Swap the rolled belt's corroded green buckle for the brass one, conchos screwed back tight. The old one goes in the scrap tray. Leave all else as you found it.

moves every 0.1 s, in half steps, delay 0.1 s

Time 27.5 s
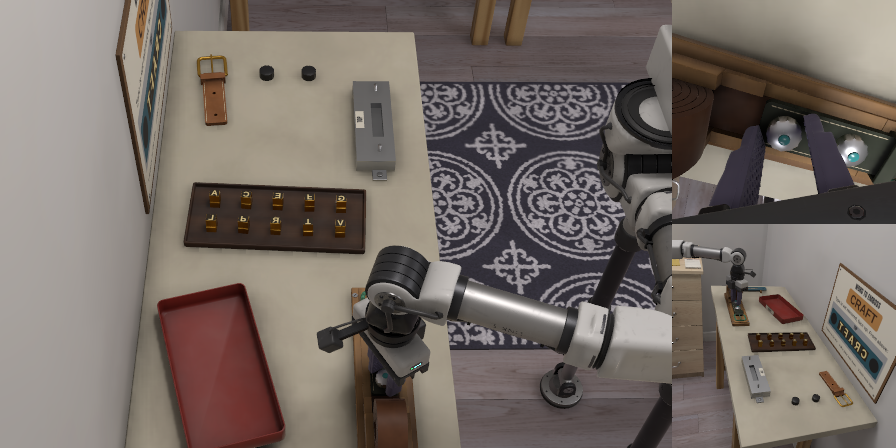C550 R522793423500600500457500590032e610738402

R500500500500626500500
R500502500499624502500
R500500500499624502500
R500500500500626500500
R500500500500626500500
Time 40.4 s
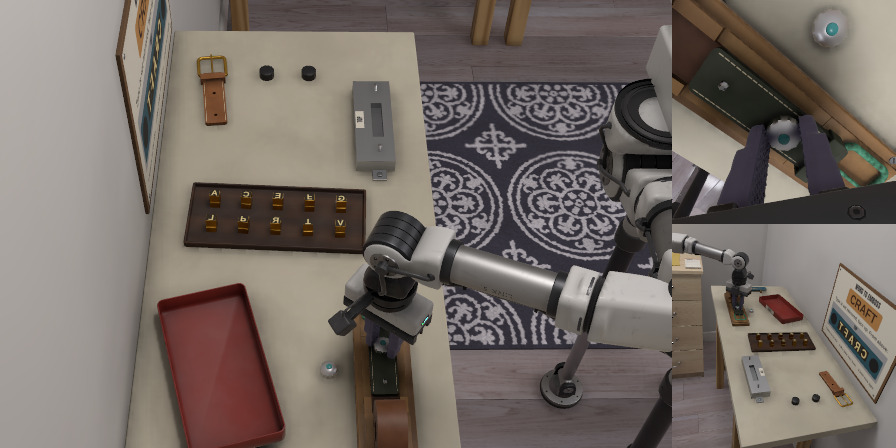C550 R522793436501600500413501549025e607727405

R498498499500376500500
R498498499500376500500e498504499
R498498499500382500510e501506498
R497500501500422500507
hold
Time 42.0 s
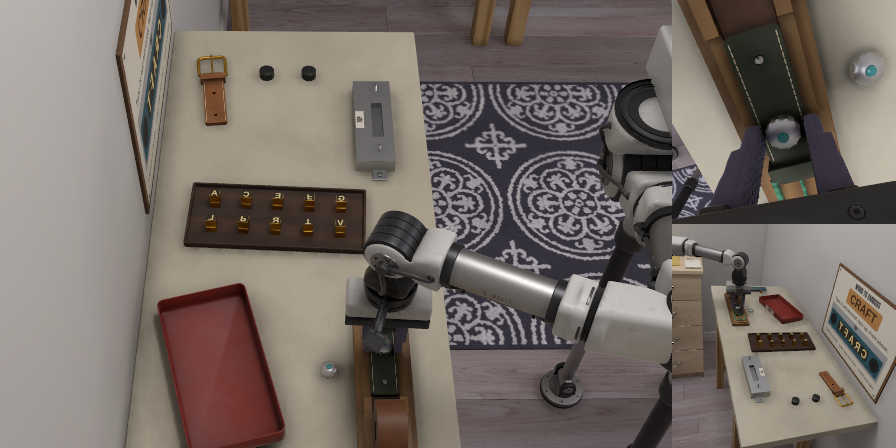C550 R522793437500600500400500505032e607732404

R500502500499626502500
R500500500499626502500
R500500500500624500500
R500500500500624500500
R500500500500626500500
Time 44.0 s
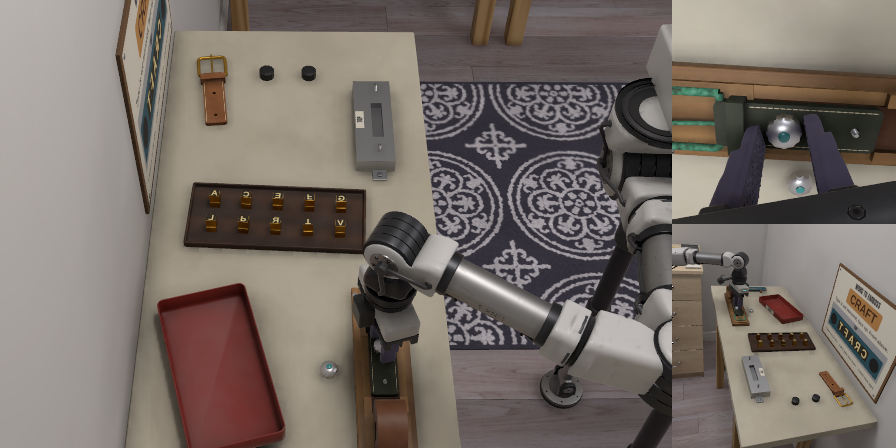C550 R522793437500600500521500402032e605747401

hold
R500500500500500500496
hold
R500502500500500500496
hold
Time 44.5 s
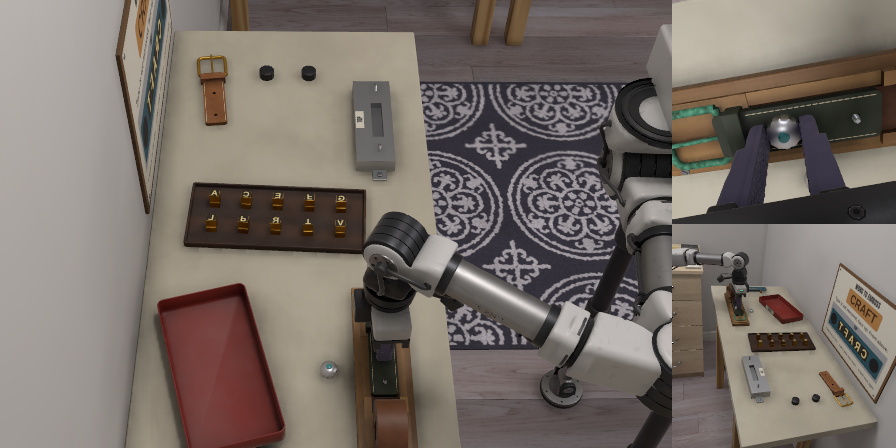C550 R522793437500600500507500400025e604747401

R500502500500492500500
R500500500500450500500
R500500500500406500500
R500500500500380500500
R500500500501376498500
R500500500501376498500
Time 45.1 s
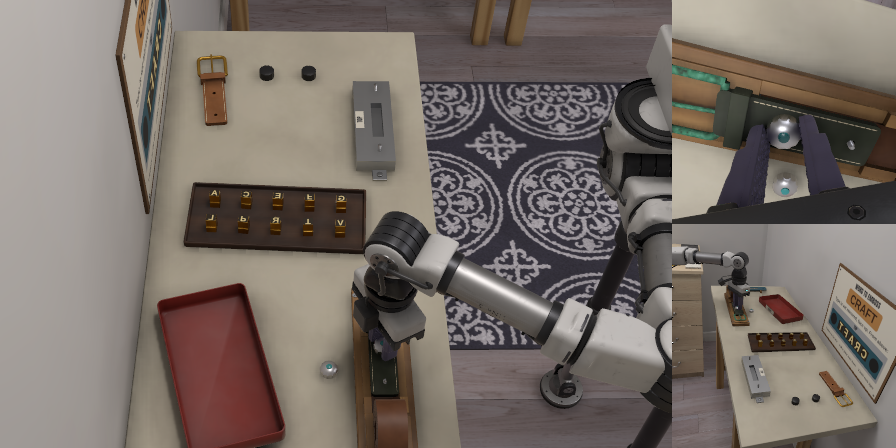C550 R522793437500600500557500418025e605745401

R500500500501376498500
R500500500500374500500
R500500500500374500500
R500500500500376500500
R498500499501376498500
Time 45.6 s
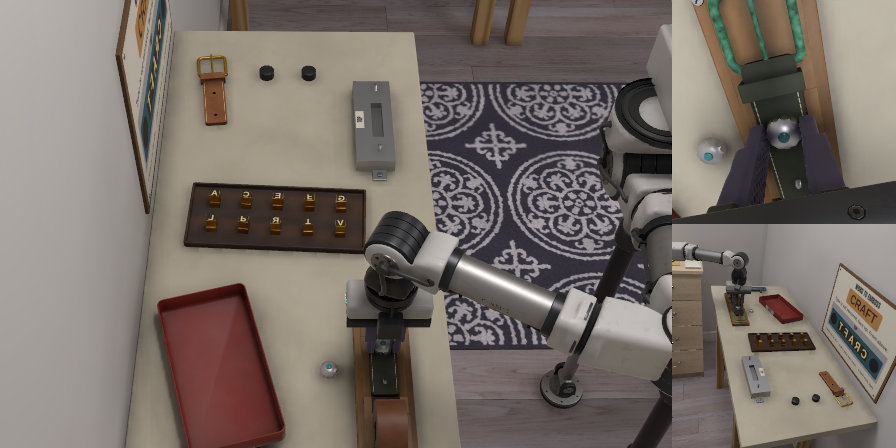C550 R522793436500600500599500512025e606738402

R497500501501374498500
R497500501500374500500
R497500501500376500500
R498500499500376500500
R498500499500374500500
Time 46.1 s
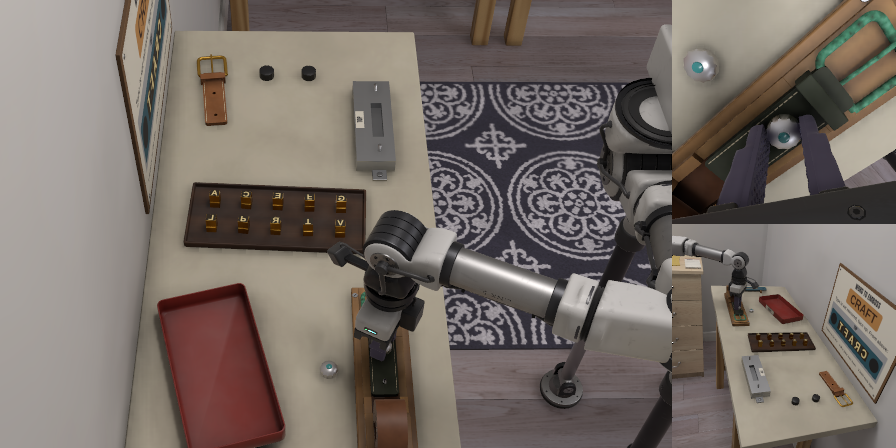C550 R522793436500600500535500594025e606730404

R498500499500374500500e503492503
R497500501500376500500e500502500
R497498501500376500500e500500500
R498498499499374502500e500500500
R498498499499374502500e502498501
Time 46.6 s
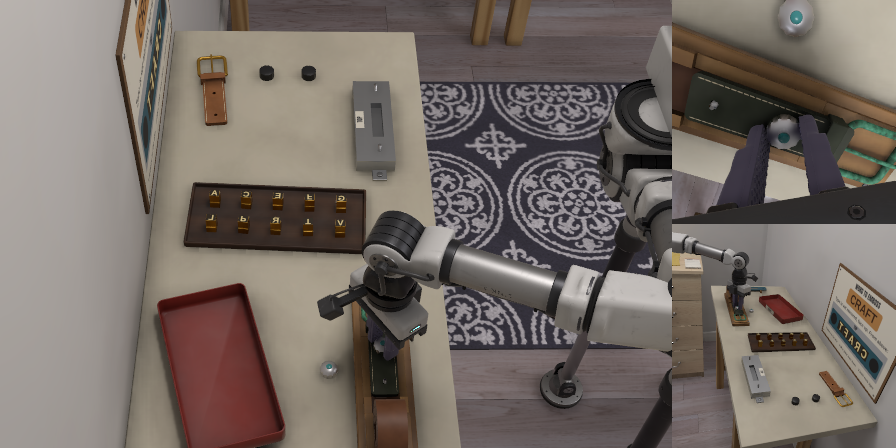C550 R522793437501600500433501575025e606726406

R498498499500374500500e501510496
R498498499500376500500e500500500
R498498499500376500500
R498498499500384500510
R498498499500422500507
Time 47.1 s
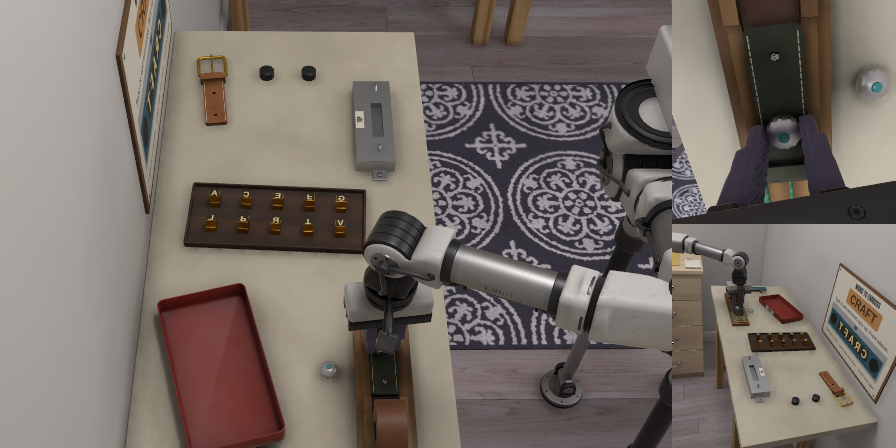C550 R522793437500600500403500476025e607725406

hold
hold
hold
R500500500500500500500
hold
hold
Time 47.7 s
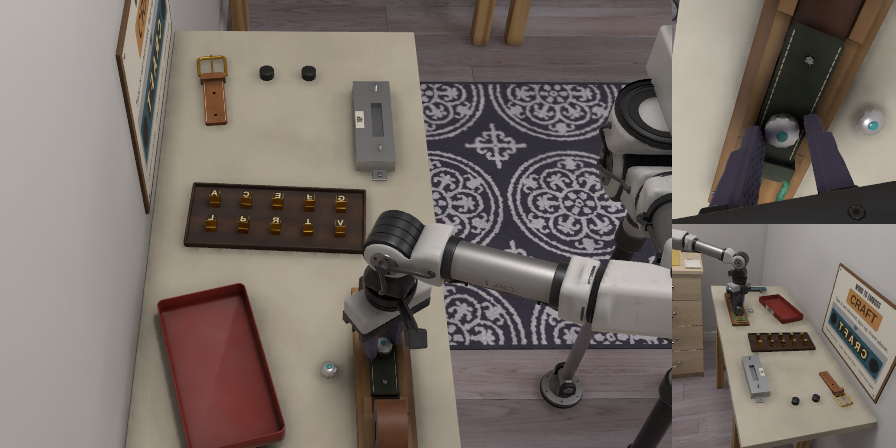C550 R522792436500600500417500444032e607722407

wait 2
R502502501500548500500
R502502501499598502500e503536486
R500502500499624502500
R500500500500624500500
R500500500500624500500
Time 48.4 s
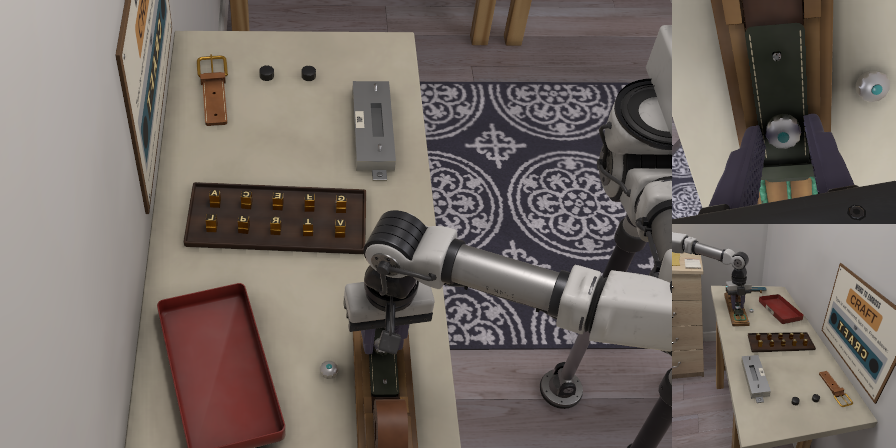C550 R522792437500600500400500494032e607727405

R500500500500624500500
R500500500499626502500
R500500500499626502500
R500502500499624502500
R500502500498624499500e494534493
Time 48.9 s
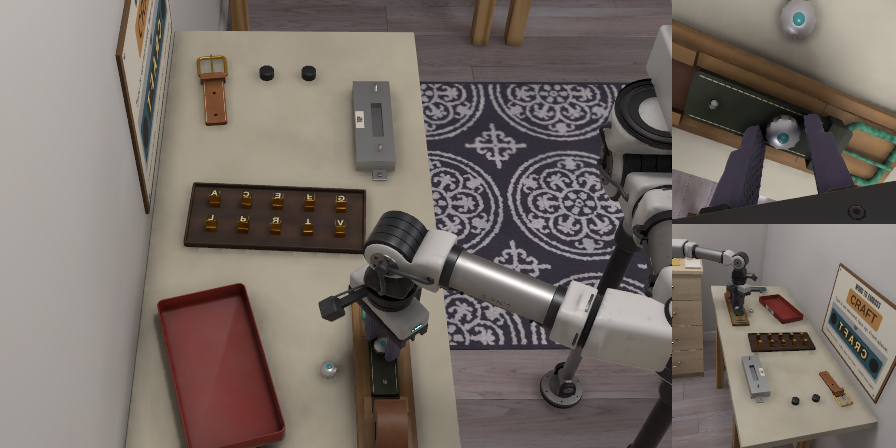C550 R522792437500600500449500586032e606735403

R502502501498624499500
R500500500500626500500
R500500500500626500500
R500500500500624500500
R502500501500624500500
